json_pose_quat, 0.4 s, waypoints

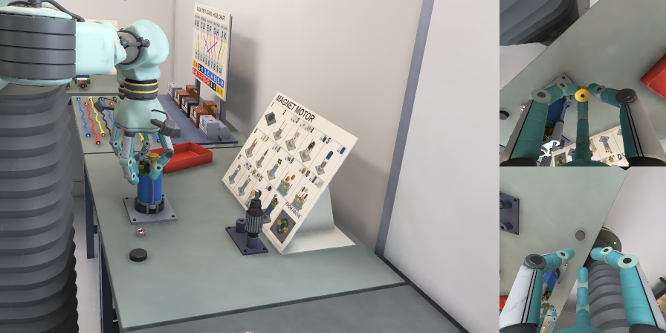R 378 -268 1000, 0 0 -100, -100 -2 0, 30, tips 0 -23 147, 20 11 147, -19 11 146. L 349 81 910, 0 0 -100, -8 100 0, 20, tips 0 18 146, 16 -9 146, -16 -9 146. Base. Camera 391 -1198 1378, 19 91 -36, 98 -18 8
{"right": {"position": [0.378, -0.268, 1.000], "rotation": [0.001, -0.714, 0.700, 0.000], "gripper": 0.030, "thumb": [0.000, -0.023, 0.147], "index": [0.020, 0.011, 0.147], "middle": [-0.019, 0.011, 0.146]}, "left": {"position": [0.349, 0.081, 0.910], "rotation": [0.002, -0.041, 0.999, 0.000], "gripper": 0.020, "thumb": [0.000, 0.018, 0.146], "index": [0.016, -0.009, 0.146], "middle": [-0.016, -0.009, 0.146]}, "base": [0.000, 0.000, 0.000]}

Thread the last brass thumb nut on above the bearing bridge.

{"right": {"position": [0.378, -0.269, 1.000], "thumb": [0.000, -0.022, 0.146]}, "left": {"position": [0.385, 0.021, 0.989], "rotation": [-0.003, -0.084, 0.996, 0.000], "gripper": 0.005, "thumb": [0.000, 0.012, 0.143], "index": [0.008, -0.005, 0.142], "middle": [-0.009, -0.003, 0.142]}}
